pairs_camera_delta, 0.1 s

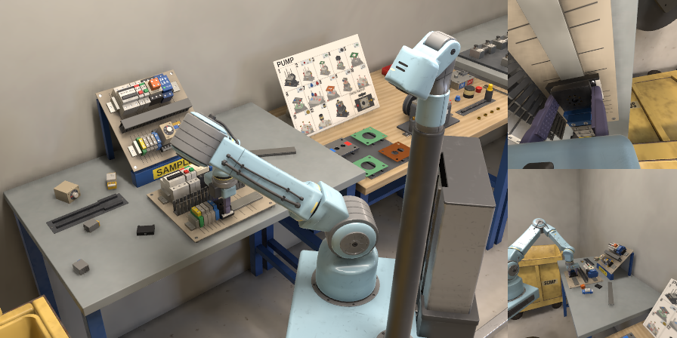R -79 111 1729, 1 84 55, 59 44 -68, 49. Base. Camera 1089, -3 -83 -55

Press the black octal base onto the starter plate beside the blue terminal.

position x=+1 y=-2 z=-1 rotation rx=+0.4 ry=+0.3 rz=+0.4 grip=+11
